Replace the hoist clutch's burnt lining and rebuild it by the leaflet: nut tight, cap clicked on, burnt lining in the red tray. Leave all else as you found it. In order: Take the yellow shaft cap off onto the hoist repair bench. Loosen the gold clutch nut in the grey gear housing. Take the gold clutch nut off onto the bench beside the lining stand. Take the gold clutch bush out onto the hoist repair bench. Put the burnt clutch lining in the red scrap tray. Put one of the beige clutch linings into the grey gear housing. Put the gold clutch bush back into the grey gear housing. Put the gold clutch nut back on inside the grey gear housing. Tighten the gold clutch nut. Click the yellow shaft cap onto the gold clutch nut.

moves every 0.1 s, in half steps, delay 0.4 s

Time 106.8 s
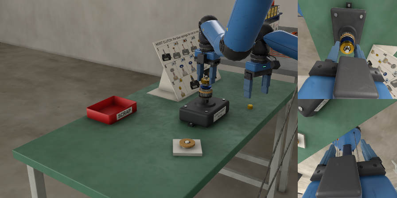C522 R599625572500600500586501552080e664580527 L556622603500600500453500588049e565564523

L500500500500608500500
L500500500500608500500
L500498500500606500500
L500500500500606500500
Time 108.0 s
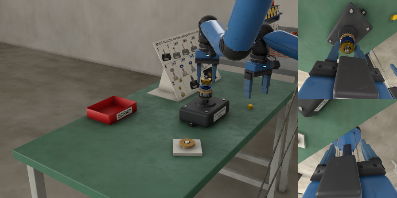C522 R599625572500600500586501552080e664580527 L556622603500600500590500457049e565564524

L500500500500608500500
L500500500500608500500
L500500500500608500500
L500500500500608500500
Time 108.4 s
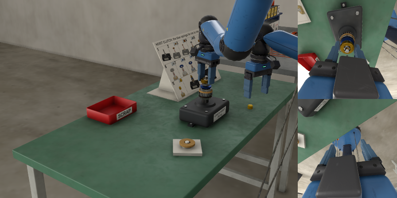C522 R599625572500600500586501552080e664580527 L556622603500600500528500404049e565564523

L500498500500608500500
L500498500500608500500
L500500500500600500500
L501500498500562500500
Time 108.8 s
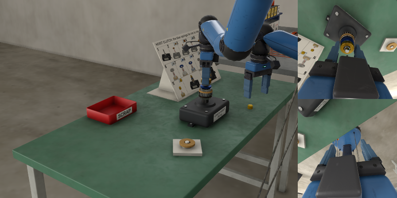C522 R599625572500600500586501552080e664580527 L556622603500600500457500410049e565564523

hold
hold
L500500500500500500460
L500500500500500500460
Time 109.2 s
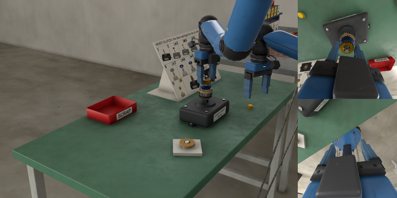C522 R599625572500600500586501552080e664580527 L556622603500600500406500467049e565564523

L500500500500500500460
hold
hold
L500498500500498500490
L500498500500498500490
